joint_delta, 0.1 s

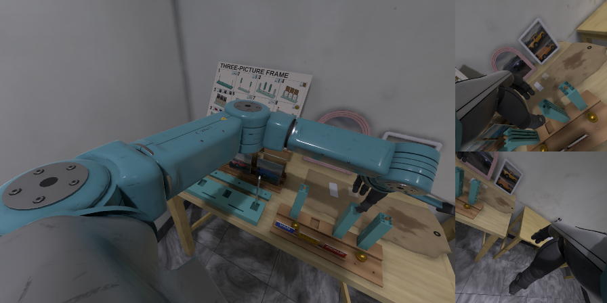R joints 63 90 -46 139 69 -73 53, 396 -334 283, 0 0 -100, 100 0 0, 96, tips 15 -12 123, 21 106 124, 4 106 125. L joints 90 16 -89 87 47 -90 92, 579 70 198, -1 0 -100, -93 -36 1, 50, tips 15 -14 124, 21 -79 125, 4 -79 125. Torso joints 317. Base. Head 51 39. Camera 119 65 604, 49 60 -63, 77 -64 0

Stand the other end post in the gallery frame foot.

R498501498499499503500500t500500500i500500500m500500500 L484487492480482519505500t500500500i500500500m500500500 B500500500
